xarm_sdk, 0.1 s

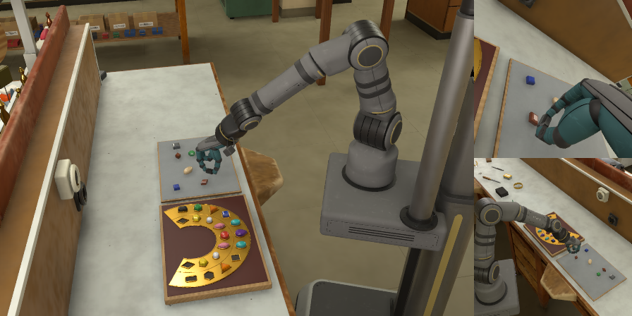R 486 123 54, 0 0 -100, 98 -21 0, 10, tips 13 23 104, 13 53 106, 6 37 56. Base. Camera 154 1106 808, 20 -79 -57, -97 -23 -3
arm.set_servo_cartesian([486.3, 123.1, 54.3, 179.7, 0.0, 77.9])
arm.set_gripper_position(101)
arm.move_thumb(12.9, 22.7, 104.3)
arm.move_index(12.7, 53.0, 105.5)
arm.move_middle(5.8, 36.9, 55.6)
base.move(0.0, 0.0, 0.0)

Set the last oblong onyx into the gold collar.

arm.set_servo_cartesian([475.0, 189.5, 55.0, 179.7, 0.1, 84.4])
arm.set_gripper_position(0)
arm.move_thumb(12.7, 29.3, 103.0)
arm.move_index(13.5, 45.7, 103.5)
arm.move_middle(5.8, 36.9, 55.5)
base.move(0.1, -0.1, 0.0)
